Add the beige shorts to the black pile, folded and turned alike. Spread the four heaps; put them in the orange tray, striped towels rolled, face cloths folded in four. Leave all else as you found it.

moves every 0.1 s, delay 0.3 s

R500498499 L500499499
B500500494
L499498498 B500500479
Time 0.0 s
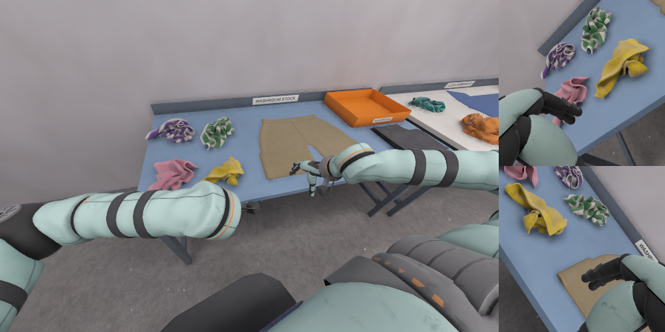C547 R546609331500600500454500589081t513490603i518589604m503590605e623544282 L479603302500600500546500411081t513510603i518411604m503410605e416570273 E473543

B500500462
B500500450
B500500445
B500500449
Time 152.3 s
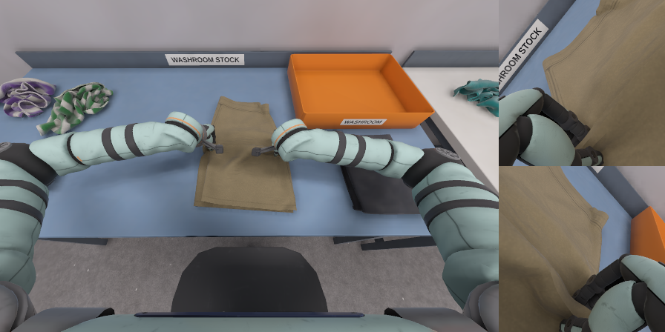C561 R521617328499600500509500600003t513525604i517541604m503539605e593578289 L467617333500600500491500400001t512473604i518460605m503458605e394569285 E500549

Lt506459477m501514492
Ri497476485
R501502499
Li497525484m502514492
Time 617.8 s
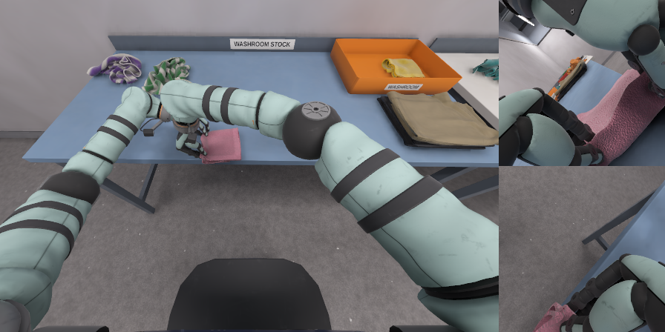C559 R459612327544590500410544500004t510524605i518540605m504541605e525552295 L459612351544590500410544500004t514471605i518455606m504455606e405585282 E500546

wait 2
R502498498 L502498499
hold
R502498498
hold
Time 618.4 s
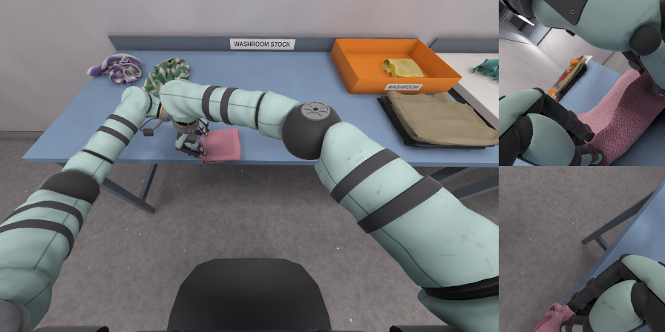C559 R459612327544590500410544500004t511524605i518540605m504541605e524552295 L459612351544590500410544500004t514471605i518455606m504455606e405584282 E500546

hold
Rt507541479i497479487m501490494 Lt504463480i497526486m500512493
Rt504522492i499498498m500505499 Lt501482493i499507496m500498498
Rt502496499i500521502m500522501 Lt499508499i500484500m499484499
Rt502486499i500526501m501526501 Lt498519500i500478499m498478500
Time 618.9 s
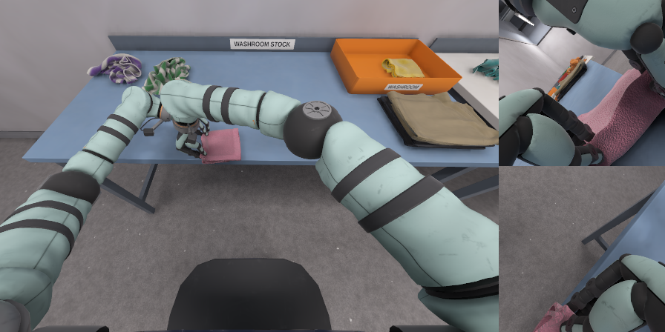C559 R459612327544590500410544500004t511524605i518540605m504541605e525552296 L459612351544590500410544500004t514471605i518455606m504455606e405584283 E500546

Rt503481499i499524498m501523499 Lt499522499i499478497m497480499
Ri500516498m501512499 Li499485498
Rt500494500i500506499m500504500 Lt500506499i500495499m499495499
Lt500501500i500500501m500499500
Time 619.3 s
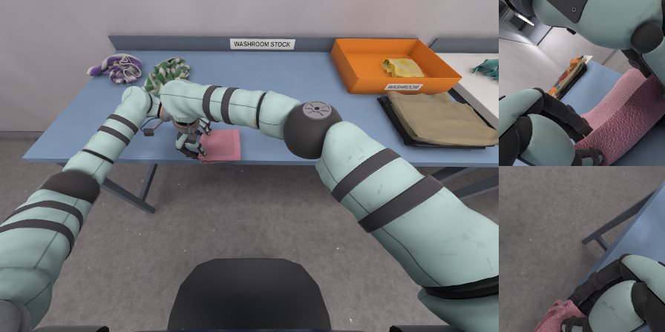C559 R459612327544590500410544500021t512523604i518555607m503558606e525552295 L459612351544590500410544500020t513476604i518444606m505443605e405584283 E500546

hold
Rt500501500i500499500m500499500
hold
hold
hold
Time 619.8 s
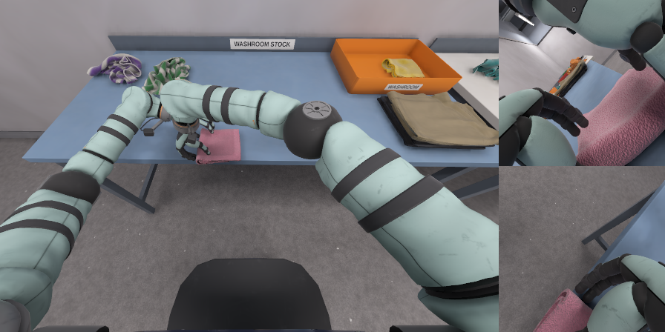C559 R459612327544590500410544500047t513510605i518569605m503569606e525552295 L459612351544590500410544500047t513491604i518431605m503431605e405585283 E500546

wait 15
R502498503500500503500 L501498500500500502500
R502497507500500505500 L502498501500500505500
R503497509500500505500 L503497501500500506500
R504498509500500505500 L502497500500500506500
R503500504500500504500 L502499500501500504500
R502502500500500503500 L502502499501500502500
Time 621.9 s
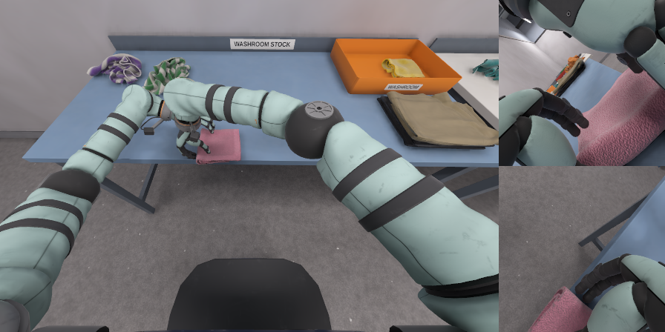C559 R459612329541591500409541500046t513510604i518569605m503569605e526552296 L460612351541591500409541500047t513490604i518431606m503431605e405584283 E500546

R502503499 L502503499500500502500
R502503499500500502500 L502503499
R502503499 L502502499500500501500
R503502499500500501500 L502502499500500502500
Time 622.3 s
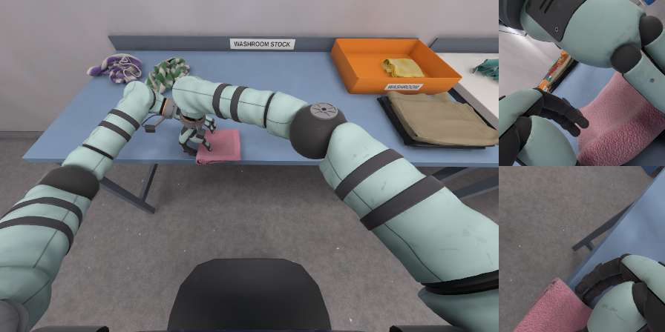C559 R460612332535594500406535500046t513510604i518569605m503569605e528554297 L460613352535594500406535500047t513490604i518431606m503431605e405582284 E500546

hold
hold
hold
Rt500506500i500494500m500494500 Lt500494500i500505500m500505500
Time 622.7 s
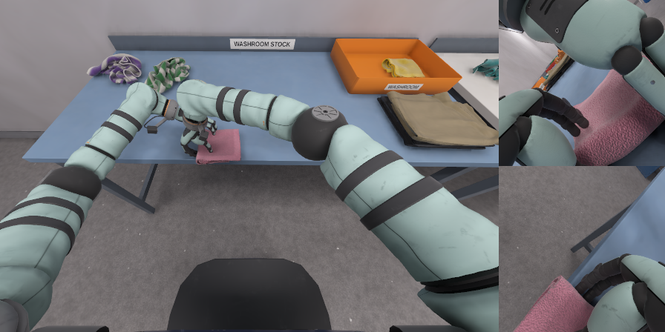C559 R460614332533594500406533500046t513510604i518569605m503569605e530555297 L460614352533594500406533500047t513490604i518431606m503431605e406583284 E500546

Rt500511500i500489500m500489500 Lt500488500i500511500m500511500
Rt500512500i500488500m500488500 Lt500488500i500512500m500512500
Rt500511500i500489500 Lt500489500i500511500m500511500
Rt500503500i500496500m500494500 Lt500497500m500505500
Rt500503500i500496500 Lt500497500m500504500
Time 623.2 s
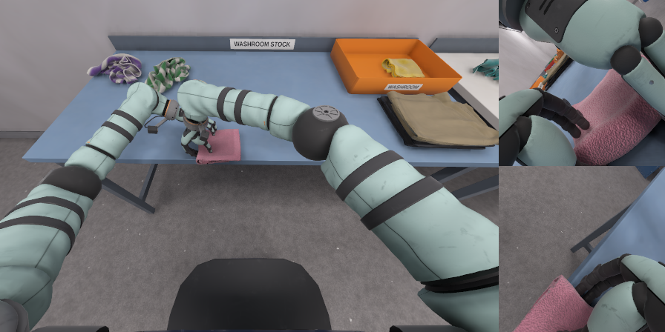C559 R460615332533594500406533500038t513514604i518564605m503564606e530555297 L460615352533595500405533500038t513486604i517435606m503435605e406583285 E500546

Rt500505499i500496499m500497499 Lt500501500i500502499m500501500
Rt502520494i499487496m500493497 Lt501487496i500511496m500505498
Rt503530487i499481492m500489495 Lt502475490i499518493m501509496
Rt503523491i499486495m500491497 Lt503474489i499517493
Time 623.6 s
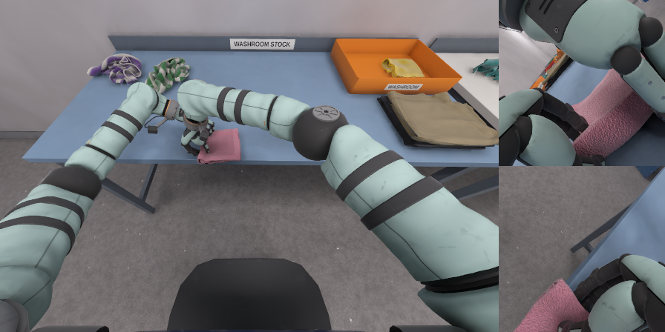C559 R460614332533594500406533500021t513522605i518555605m503555606e530555297 L460615352533595500405533500020t513478604i517445606m503444605e406583285 E500546

R501499498t502515494i500491497m500495499 Lt502482493i499512496m500506498
Rt501510497i500494499m500497500 Lt502486495i500510497m500504499
Rt501507498i501495499 Lt501489497i501509498
Rt501505499i500496500 Lt501492498i501507498m500503500
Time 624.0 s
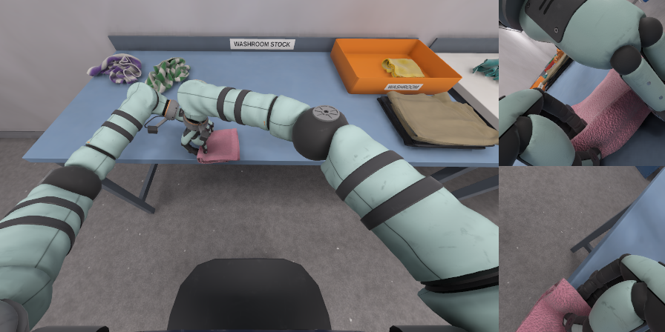C559 R460614332533594500406533500007t513530603i517549604m503550604e530555297 L460614352533595500405533500007t513470602i516452603m504449603e406583285 E500546

Rt500503499i500497500m501498500 L501499499t500494499i500505499m500502500
Rt500502500i500498500 Lt500496499i500504499
Lt500497500i500503500
Rt500502500i500499500m500499500 Lt500498500i500502500m500501500
Lt500498500
Rt500502500
Ri500499500 Lt499498499
Rt500501500
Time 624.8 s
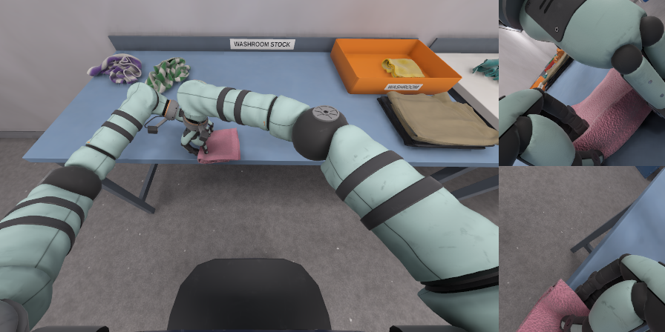C559 R460614332533594500406533500010t513527605i517549606m504550605e530555297 L460615352533595500405533500011t513474604i518452605m503449605e406583285 E500546

Li500501500
Rm500498500 Lt500498500
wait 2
Rt499500500i500501500m500501500 Lt499500500i500499500m500499501
Rt499494500i500508500m500508500 Lt499506500i500492500m500493501
Rt500487500i500516500m500516500 Lt499512500i500484500m500486500
Rt500485500i500517500m500516500 Lt500513500i500483500m500485500
Rt500487500m500512500 Li500486499m500488499
Rt500493500 Li500493500m500494500
Rt500498500 Li500498500
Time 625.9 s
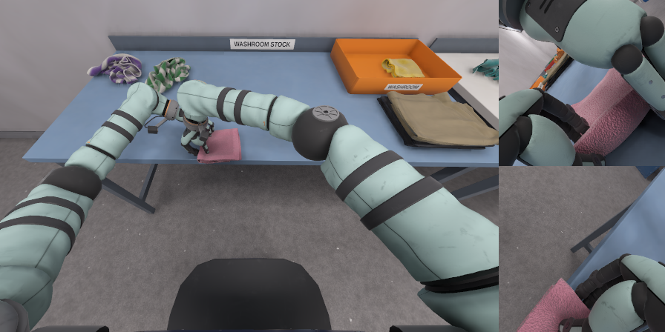C559 R460615332533594500406533500021t513522605i518556606m504556605e530555297 L460615352533595500405533500022t513479605i518445606m503444606e406583285 E500546

hold
hold
hold
hold
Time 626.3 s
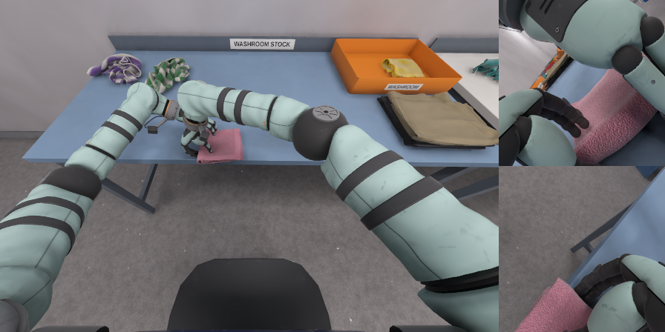C559 R460615332533594500406533500044t513511605i518568606m503568605e530555297 L460615352533595500405533500044t513489605i518432606m503432605e406583284 E500546

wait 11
R498495499 L498495498
R495492499 L494492498
R494491498 L493491499
R495491497501501501500 L494491499
R498486498501503503500e502491502 L496486499500498502500
R501480498500504504500 L497480498500495504500
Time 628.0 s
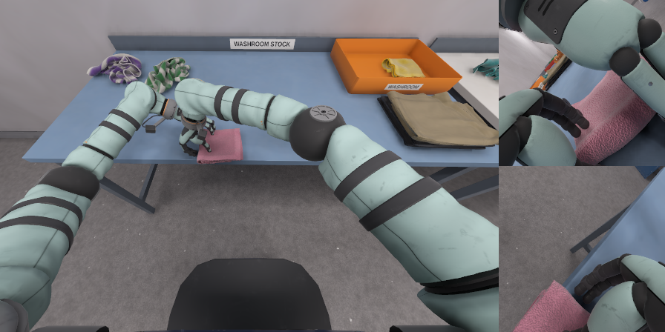C559 R459613332533594500406533500044t513511605i518568606m503568605e528555296 L459613352532595500405532500044t513489605i518432606m503432605e405582284 E500546

R502478497500505504500 L497478498500494504500
R503479496500507505500 L496478498500494504500
R507485496501509506500 L494481498499490504500
R512492495502512506500 L492484497498486504500e483489493
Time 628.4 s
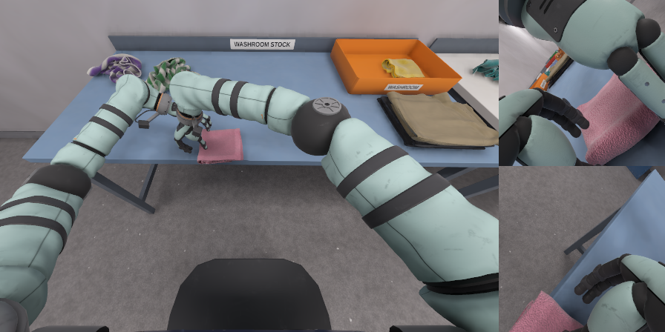C559 R457608332530595499405530504044t513511605i518568606m503568605e529551297 L456608352530595501405530496044t513489605i518432606m503432605e402579284 E500546

R514495494502513506500 L491485496498485504500
R514495493502513507500 L491484496498485504500
R514495493502513507500 L490484496498485504500
R514495494502513506500 L490485496499484504500
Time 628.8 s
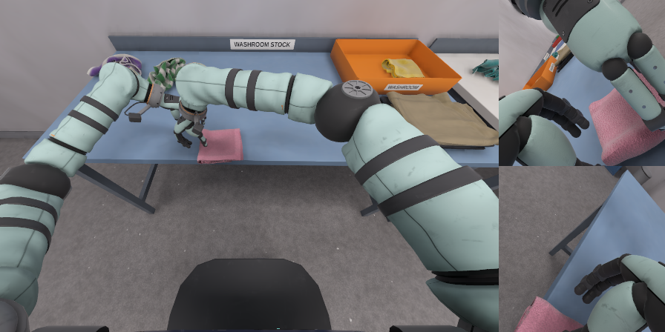C559 R459602330522598498404522518044t513511605i518568606m503568605e540546301 L453600352523597504405523481044t513489605i518432606m503432605e395574281 E500546

R513495493502513506500e520489501 L490485496499484504500
R513496493502514506500 L490485496498485504500
R514495494502514506500 L491485497498485504500
R514496494502513507500 L491486497498485504500
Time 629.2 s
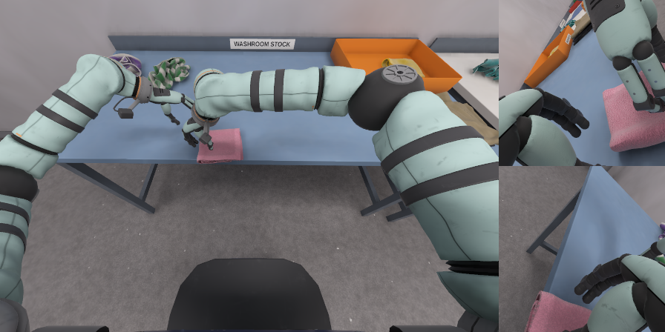C559 R464600328511599498408511538044t513511605i518568606m503568605e552542303 L448594350515599506411516458044t513489605i518432606m503432605e387569276 E500546

R512500493504512506500 L493488497498486503500
R510503492506511506500 L494492497499488502500
R509504492508511506500 L494493497499489501500
R509504492508511506500 L495493497498489501500
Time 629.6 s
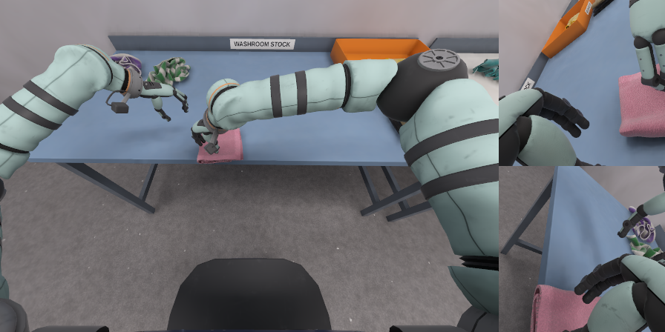C559 R470599326501600501417500556044t513511605i518568606m503568605e561538303 L443588349508600506423510437044t513489605i518432606m503432605e383562273 E500546

R509505492507511506500 L495493498499489501500
R510505492508511506500 L495494498499489501500
R509504492508511506500 L495494497499489501500
R509504493508511505500 L495494497499489501500
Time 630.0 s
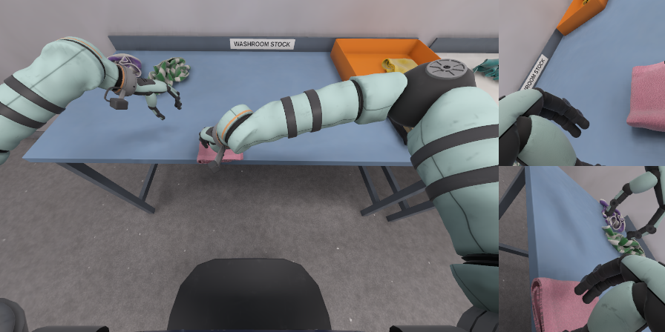C559 R473601323492599512429486569044t513511605i518568606m503568605e566542303 L440586348505600504435506424044t513489605i518432606m503432605e380557271 E500546

R509505492508511505500 L494493497498489501500
R509505492508511506500 L494493498498489501500
R509505492508511506500e498522498 L495494498499489501500
R509506492508511506500e496523497 L495493498499489501500
